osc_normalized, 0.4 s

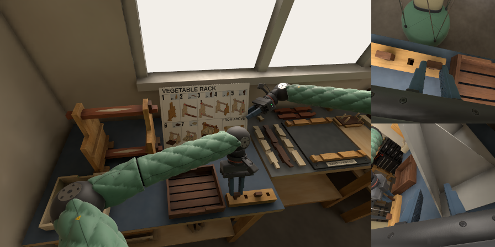R 868 -147 128, -18 88 -43, 86 -6 -50, 40. L 546 36 67, -54 5 -84, 10 99 -1, 25. Camera 327 294 711, 67 -17 -72, -22 -98 2

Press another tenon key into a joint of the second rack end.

[0.051, -0.268, 0.130, 0.000, 0.000, 0.000, 0.28, 0.160, 0.099, 0.312, 0.033, -0.066, 0.133, 1.00]
